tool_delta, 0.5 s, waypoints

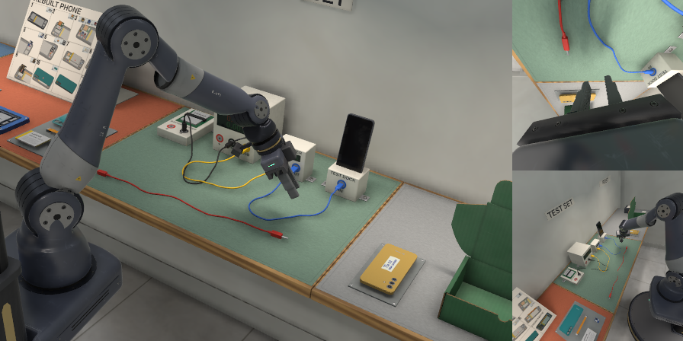R 144 800 1281, 52 86 -4, 8 -1 100, 29. Base. Camera 910, 4 51 86, 100 -7 0

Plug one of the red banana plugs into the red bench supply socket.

R544461509521501535500 B500500500
